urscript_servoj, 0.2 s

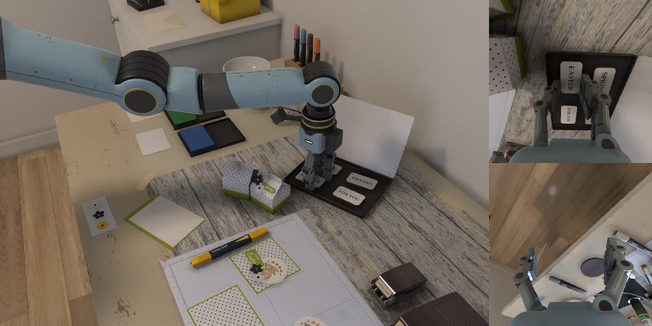R joints 55 0 63 0 -113 0, 628 -242 73, 0 0 -100, 0 100 0, 104. L joints 63 25 30 12 -90 -39, 619 510 12, 1 1 -100, 30 95 2, 34. Torso joints 351. Camera 773 -221 644, -31 72 -62, 93 36 -6
servoj([0.9599, 0.0013, 1.1042, 0.0007, -1.9786, -0.0007]) # right
rq_move(0) # right
servoj([1.1071, 0.4337, 0.5244, 0.2106, -1.5753, -0.6811]) # left
rq_move(173) # left
set_torso([0.351])

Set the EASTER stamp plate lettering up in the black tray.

servoj([0.9603, 0.0008, 1.1031, 0.0001, -1.9781, -0.0006]) # right
servoj([1.1072, 0.4342, 0.5189, 0.2107, -1.5707, -0.6827]) # left
rq_move(148) # left
